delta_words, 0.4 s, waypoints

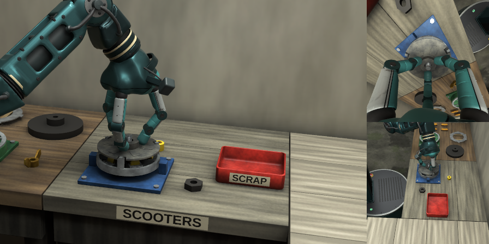R -74 423 984, 0 100 0, -97 0 -25, 30, tips 0 -23 151, 20 12 151, -19 11 151. Base. Camera 489, 2 37 93, 100 -5 0

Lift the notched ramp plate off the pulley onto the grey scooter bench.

R left 2 up 38 away 25 ccw 2 close 15t500518491i476486486m523487486 B500500500
